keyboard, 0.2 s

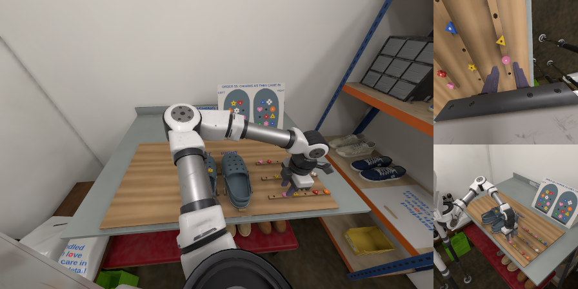R 270 495 305, 0 100 -1, 9 -1 -100, 31. Base. Camera 570, 0 66 75, 100 0 0

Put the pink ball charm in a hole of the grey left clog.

> d4 f2 s2
